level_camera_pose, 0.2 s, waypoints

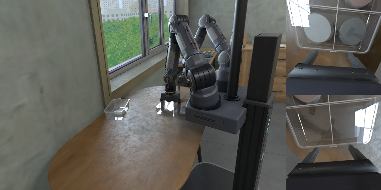R 307 592 1522, 0 100 3, -89 -1 46, 101. L 142 594 1205, -1 100 0, 89 1 -46, 100. Base. Camera 1398, -2 37 93, 100 6 0
R577648630500600503411499546101 L536649551499600500589501454100 B500500500

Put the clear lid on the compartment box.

R576649629500600500411500545100 L536649553500600500589500454100
